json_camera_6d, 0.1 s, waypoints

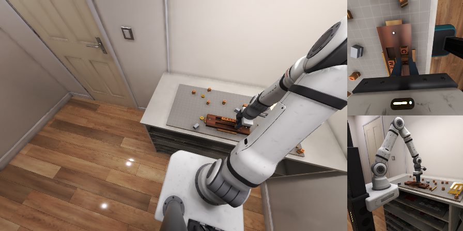R 404 62 729, 0 53 85, -26 82 -52, 18. Base. Camera 1574, 0 -54 -84
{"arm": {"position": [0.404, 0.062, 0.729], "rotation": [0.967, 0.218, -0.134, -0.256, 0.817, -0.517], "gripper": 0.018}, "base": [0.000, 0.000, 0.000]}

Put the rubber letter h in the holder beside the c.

{"arm": {"position": [0.404, 0.063, 0.732], "rotation": [0.970, 0.211, -0.124, -0.245, 0.819, -0.519], "gripper": 0.000}, "base": [0.000, 0.000, 0.000]}
